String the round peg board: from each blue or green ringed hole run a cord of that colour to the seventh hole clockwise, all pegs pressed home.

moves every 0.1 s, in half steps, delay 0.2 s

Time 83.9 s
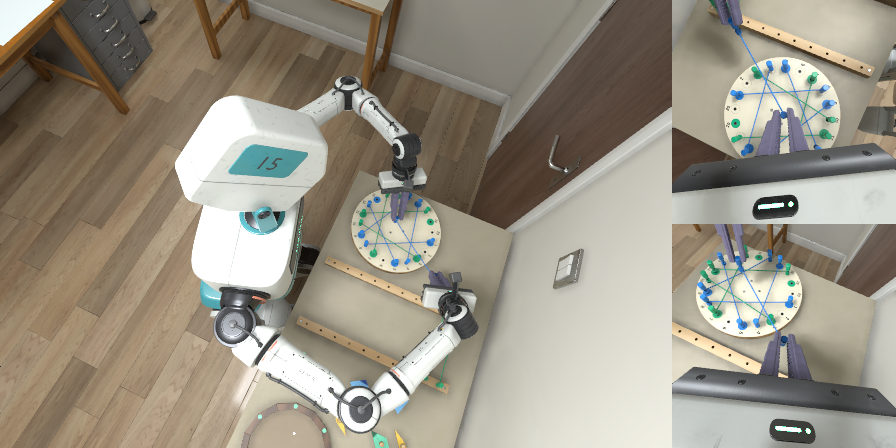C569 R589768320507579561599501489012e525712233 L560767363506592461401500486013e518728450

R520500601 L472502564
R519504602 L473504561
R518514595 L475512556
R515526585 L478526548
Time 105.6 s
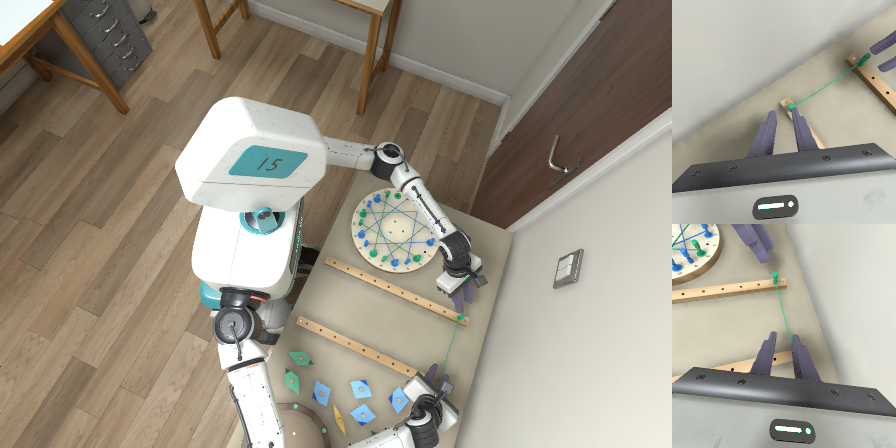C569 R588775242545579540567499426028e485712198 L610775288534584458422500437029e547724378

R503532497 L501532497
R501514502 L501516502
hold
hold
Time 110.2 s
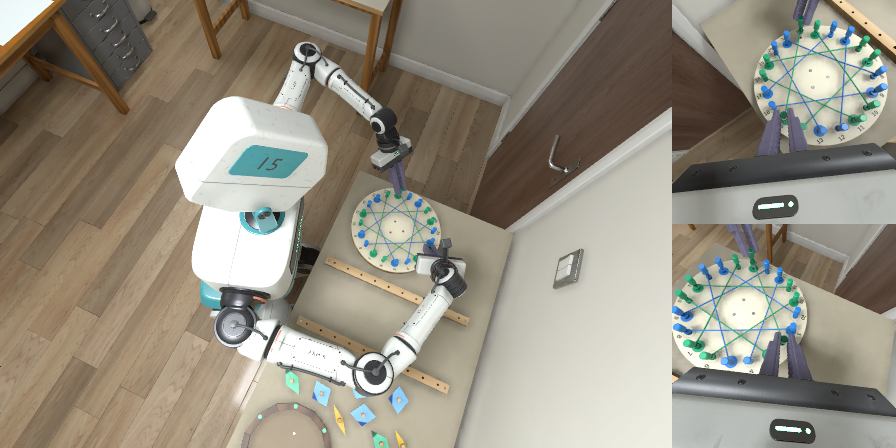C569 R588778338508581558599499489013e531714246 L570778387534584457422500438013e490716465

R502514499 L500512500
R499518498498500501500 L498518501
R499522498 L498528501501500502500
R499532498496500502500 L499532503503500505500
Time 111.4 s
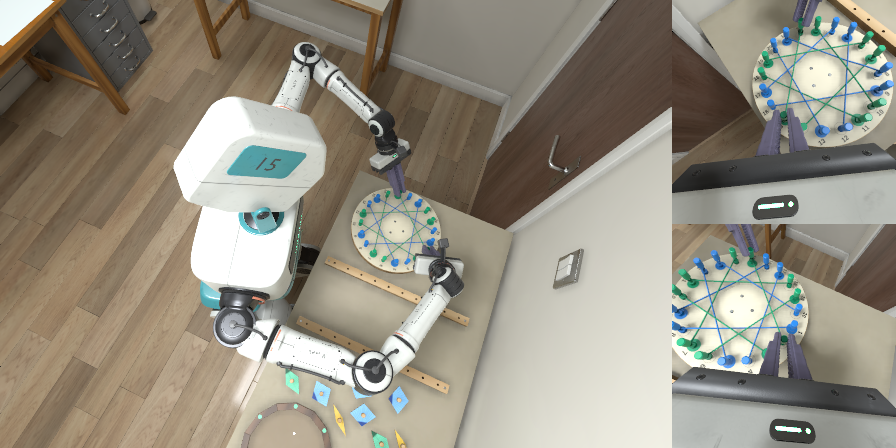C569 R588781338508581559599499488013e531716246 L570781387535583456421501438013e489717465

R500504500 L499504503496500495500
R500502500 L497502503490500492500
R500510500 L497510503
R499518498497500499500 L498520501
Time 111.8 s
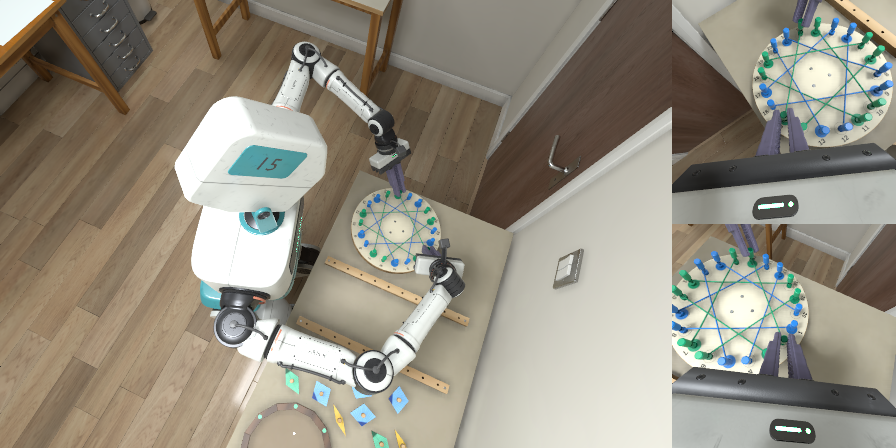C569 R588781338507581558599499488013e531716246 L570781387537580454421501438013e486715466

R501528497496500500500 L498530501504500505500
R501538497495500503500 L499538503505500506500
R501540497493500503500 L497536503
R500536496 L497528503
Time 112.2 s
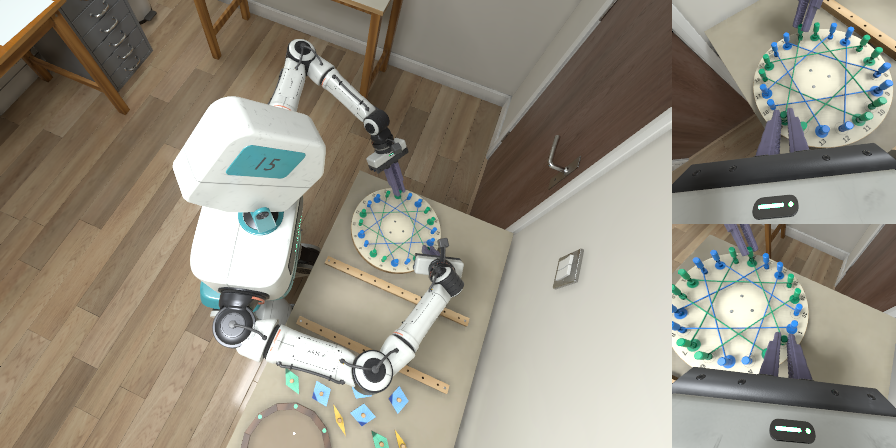C569 R588781338508581558599498488013e531716247 L569782387539579453422502438013e486715466

R500522496496500502500 L499516503502500504500
R501510497499500503500 L499504503499500503500
R501506497 L499500503
R501506497498500501500
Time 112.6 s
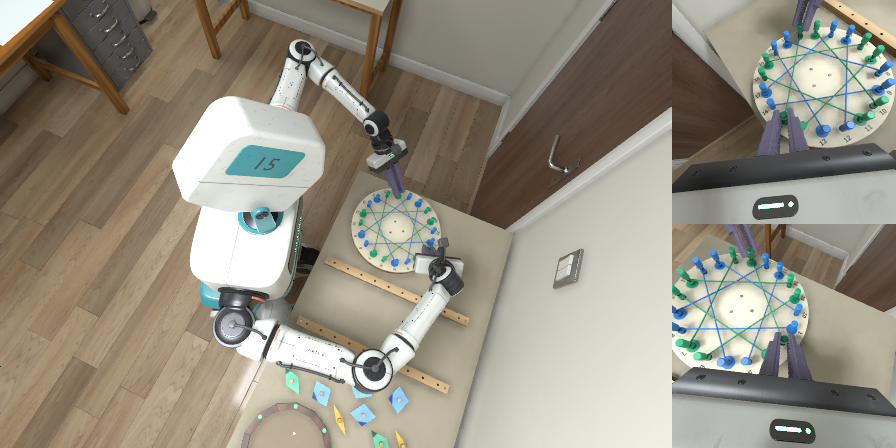C569 R589781339508581559599499488013e531717246 L569782388539578452422501438013e485715466

hold
hold
R501506497497500499516 L498500501501500502516
hold
hold
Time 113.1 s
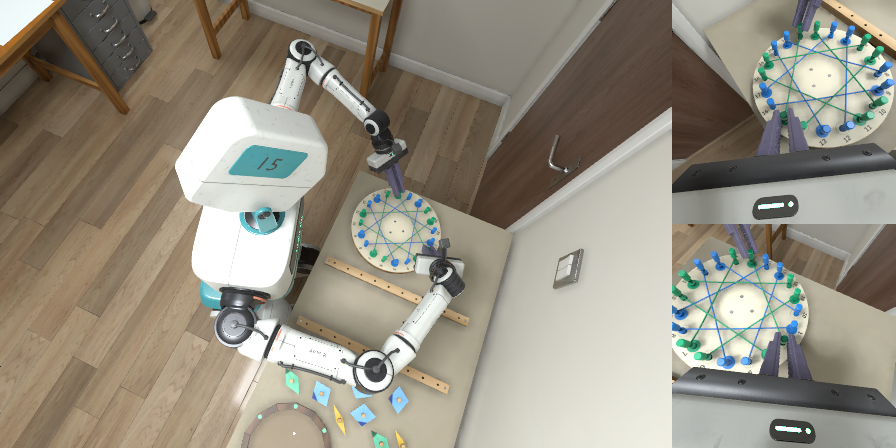C569 R589781338507581559599500488013e531716246 L570782388539578452422501438013e486715466

hold
hold
hold
hold
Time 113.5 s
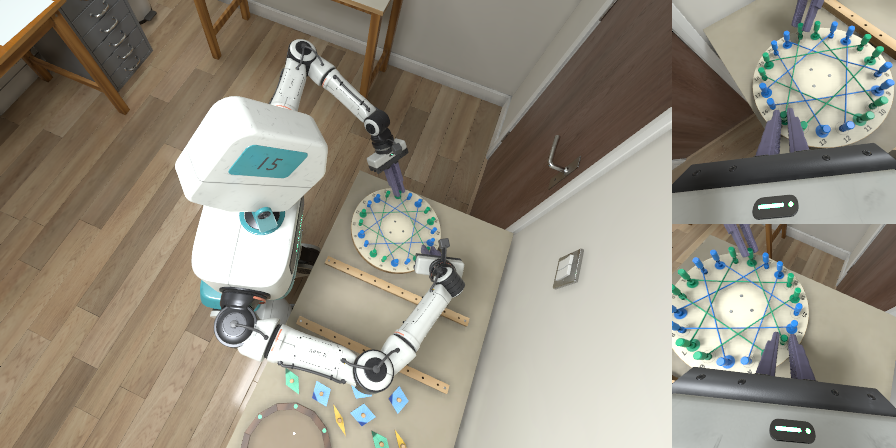C569 R589782338507581558599499488029e531716246 L569782388539579452422500438014e485715466

hold
R499486503 L502488499
R500464504 L503468497
R500460504 L502464495
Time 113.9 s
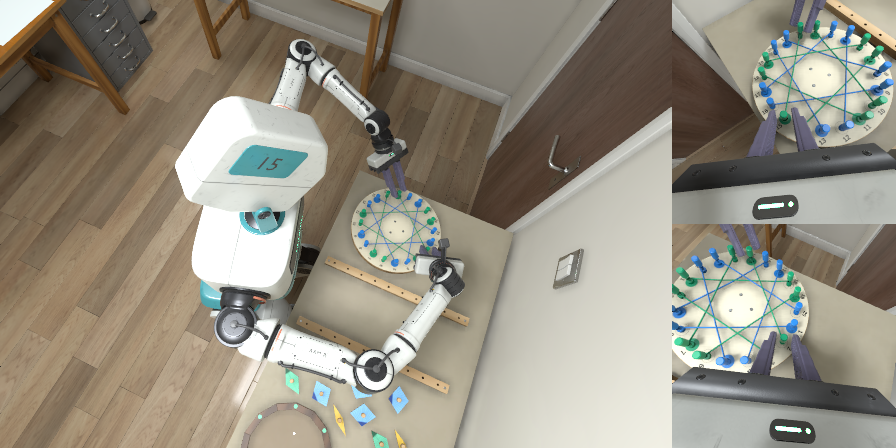C569 R589782338508581558599499488029e531716246 L569782388538579452422500438029e486715466

R501480506 L502484495
L505498496
R501502502
hold
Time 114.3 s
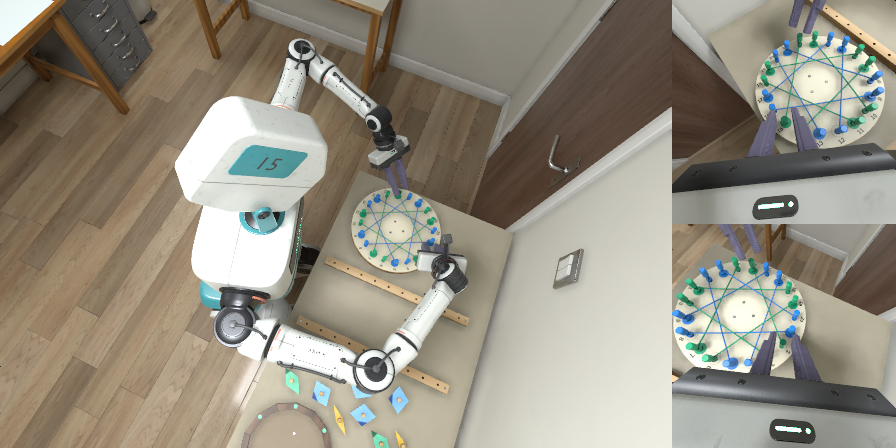C569 R589775339508581558599499488029e531713247 L570777387538579452422500438029e486715466

R498500501500500500471
hold
hold
hold
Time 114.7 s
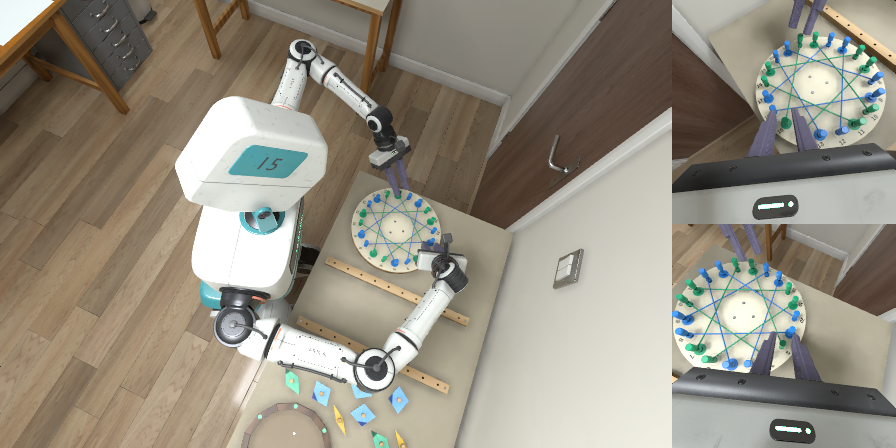C569 R589775340508581558599499488029e531713247 L570777387538579452422500438029e486715466

hold
hold
R502504499
R502514499
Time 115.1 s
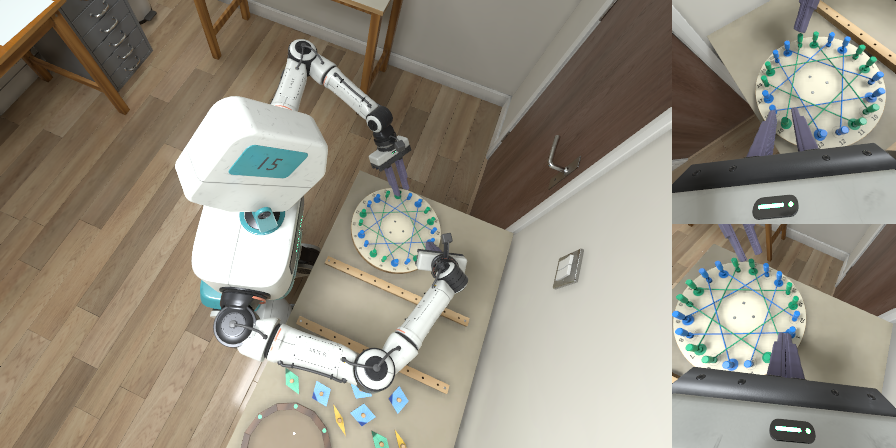C569 R589775340508581558599499488000e531713247 L570777387538579452422500438029e486715466

R500524500498500501500
R498526501
R497534499496500502500
R497536499 L503502501500500500500
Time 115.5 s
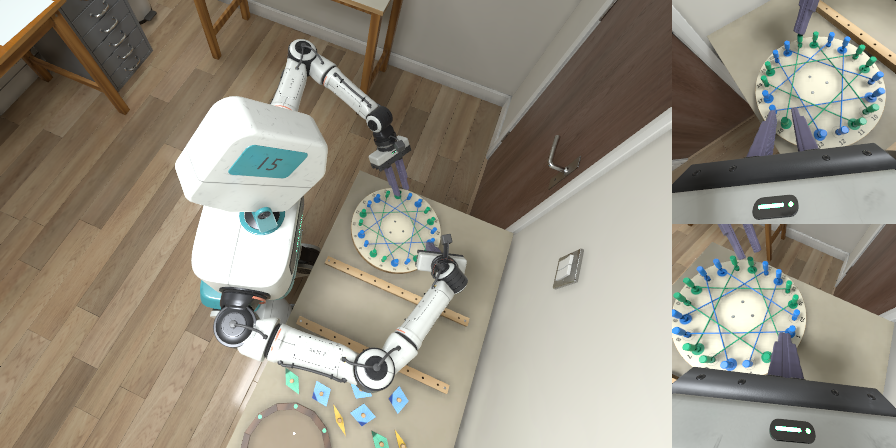C569 R589777339508581558599499488000e531714247 L570776386538579452422500438029e486715466

hold
hold
hold
R497536499
L504502500
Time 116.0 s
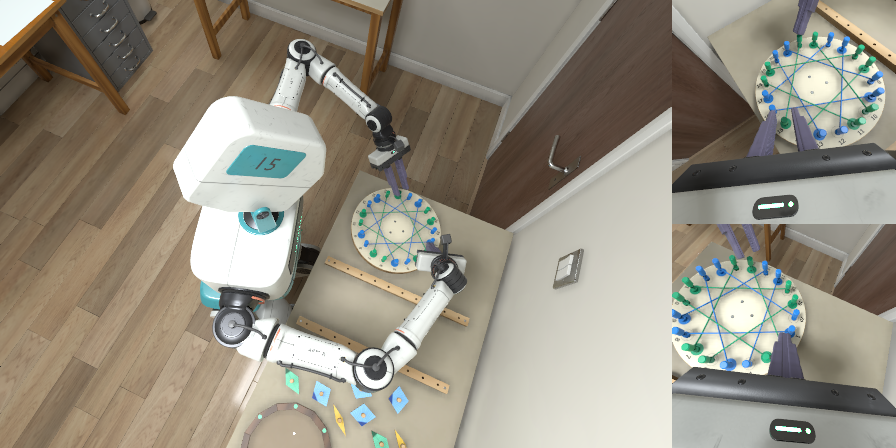C569 R589777339508581558599499488000e531714247 L570776387539579452422501438029e486715466

L505504502
hold
hold
hold
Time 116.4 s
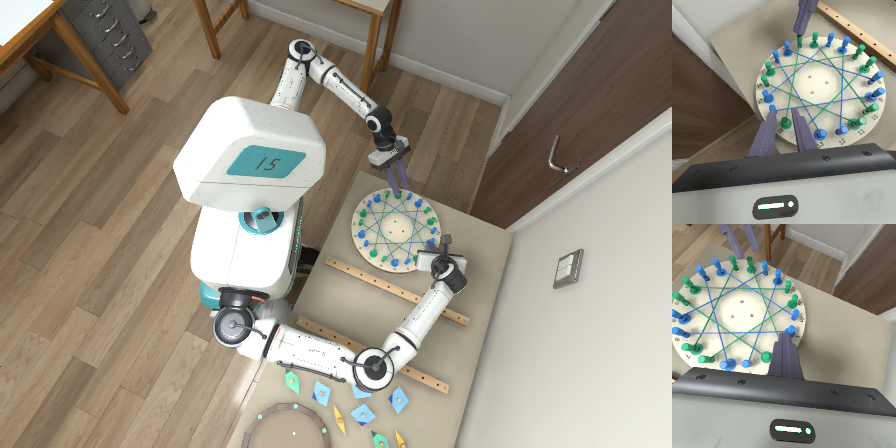C569 R589777339508581558599499488000e531714247 L570777387539579452422501438029e486715466

R495524498496500502500
R495516498
R495518498
R495524498
R495532498 L502500499
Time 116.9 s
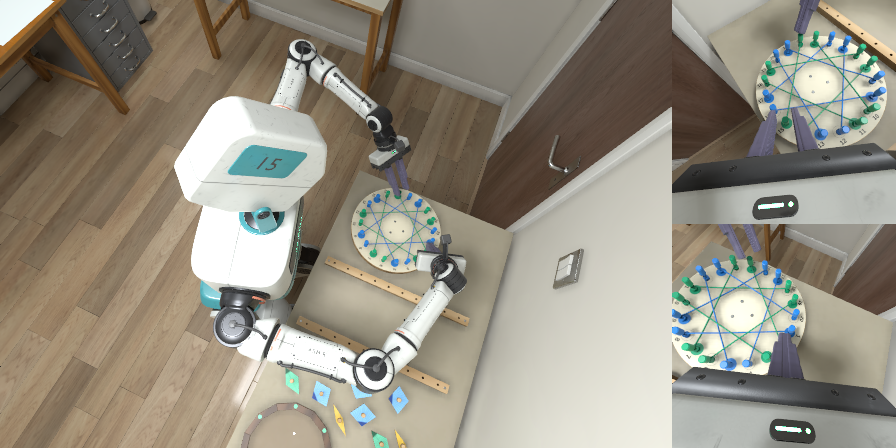C569 R589777339508581558599498488000e531714247 L570777387538579452422500438029e486715466

R495538498495498503500
R495540498
hold
hold
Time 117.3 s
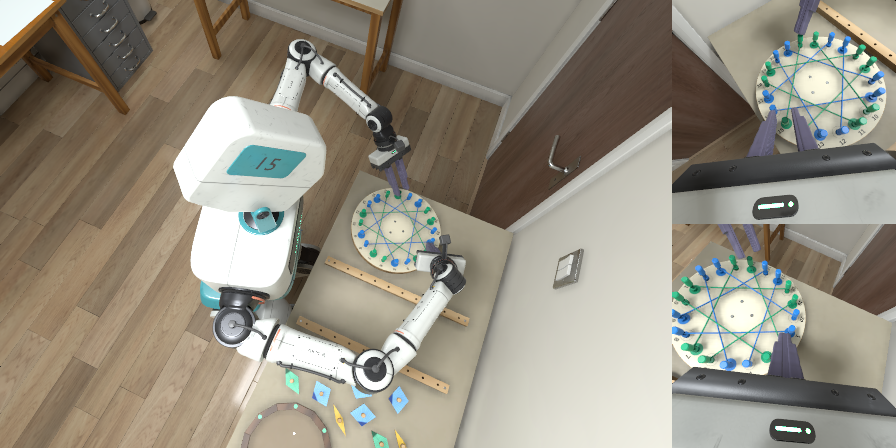C569 R589777339509581558599497488000e531714247 L570776387539579452422501438029e486715466

hold
R496512500 L503482501
R497490497 L503462501
R497458497 L499448503
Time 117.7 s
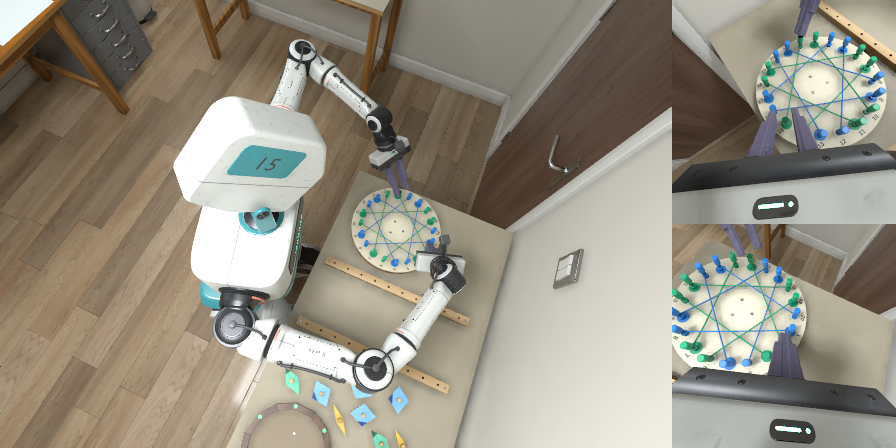C569 R589778339509582557599498488000e531714247 L570776387538579452422500438029e486715466

R497424493 L492438506
R496416478 L484436518
R497422464500500500540 L478442528500500500540
R493434448501500502540 L469450538500500500540
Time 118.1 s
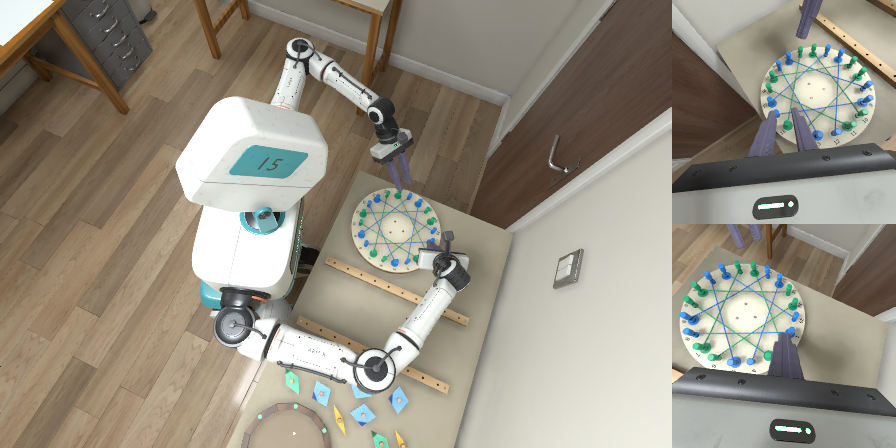C569 R588767338508582556599499488000e530707245 L569764388539579452422501438029e483713467

R492448440501500502540 L462458546500500500540e438486504
R493466446500500500540 L465470543500500500540
R495482456500500500540 L473484532500500500520
R498494477500500500530 L486494517
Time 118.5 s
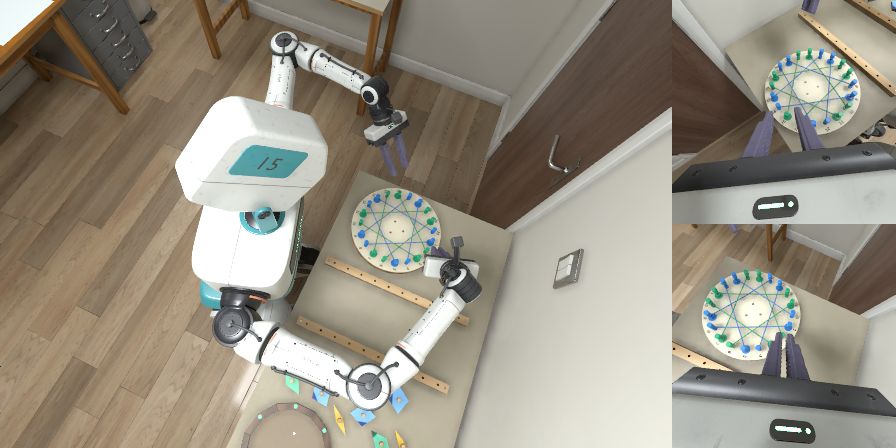C569 R587753326508582556599499488030e526702236 L562753397539579452422501438060e470709467

R499498494
R500500500 L501502502
hold
hold
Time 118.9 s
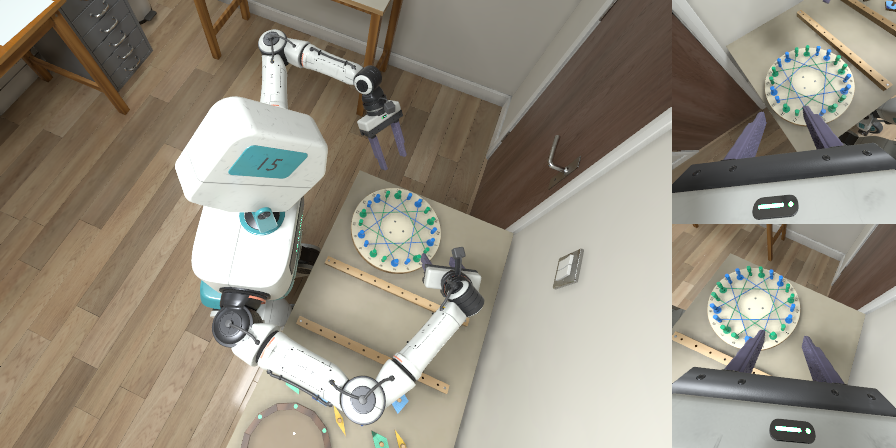C569 R586752322508582556599499488070e524701234 L559752400539579452422501438070e467708467

hold
hold
hold
L498500501
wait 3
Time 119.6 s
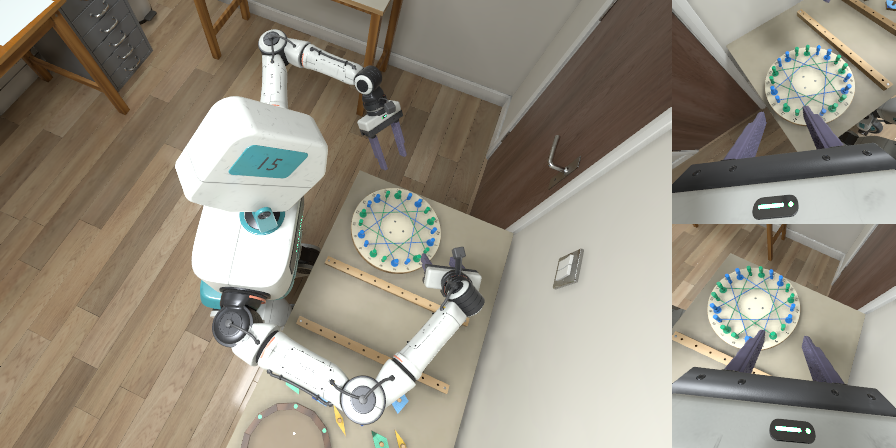C569 R586752322508582556599499488070e524701234 L559752400539579452422501438070e467708467

hold
hold
hold
hold
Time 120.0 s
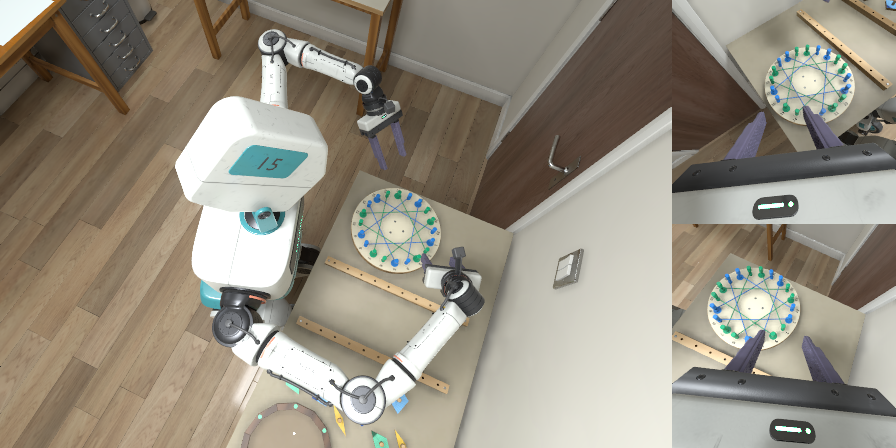C569 R586752322508582556599499488070e524701234 L559752400539579452422501438070e467708467

hold
hold
hold
hold
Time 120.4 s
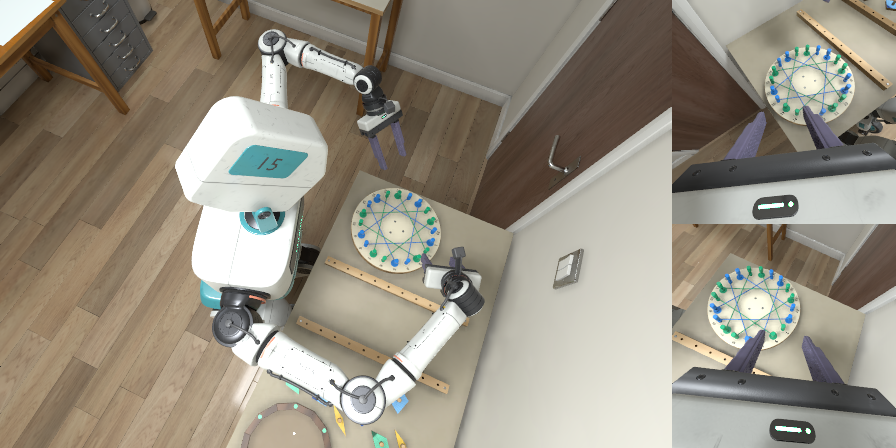C569 R586752322508582556599499488070e524701234 L559752400539579452422501438070e467708467

done
